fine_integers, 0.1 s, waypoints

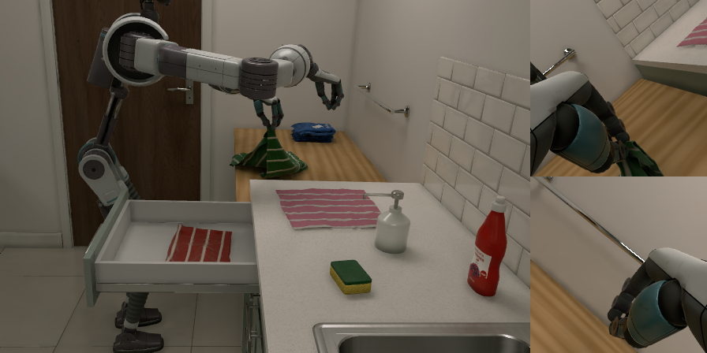R 812 -132 1114, 23 1 -97, 97 6 23, 0, tips 21 51 153, 30 66 154, 6 64 154. L 559 -142 1031, 22 -13 -97, -83 50 -25, 0, tips 21 -52 152, 30 -68 155, 6 -64 153. Base. Camera 31 -2035 1503, 25 91 -33, 97 -25 5
81194,-13174,111403,20302,21673,2556,0,2075,5148,15286,3001,6632,15435,572,6389,15404,55930,-14230,103051,-14696,26108,-3306,0,2059,-5153,15236,2995,-6779,15526,595,-6369,15279,0,0,0

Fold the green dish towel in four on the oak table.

81188,-13175,111375,20303,21677,2563,0,2121,5357,15232,3014,6323,15350,576,6369,15400,55675,-15385,100848,-14714,25981,-3467,35,2259,-6089,14942,2964,-5822,15187,601,-6373,15320,-64,4,1
